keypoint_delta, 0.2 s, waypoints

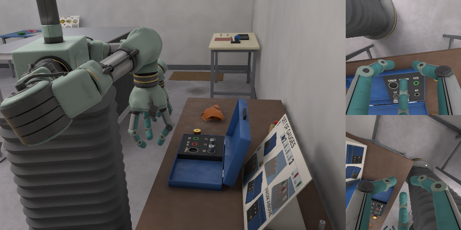R -72 367 682, 0 100 -1, -95 0 30, 34, tips 0 -25 146, 22 12 147, -22 12 147. L -84 574 1288, 0 100 0, -20 0 98, 42, tips 0 29 147, 25 -14 147, -25 -14 146. Base. Camera 735, -2 40 92, 100 4 0

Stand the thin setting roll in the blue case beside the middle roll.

R501500500495501502504501499t500500500i499500499m501500499 L501500500t500500500i500500500m501500500 B481445542
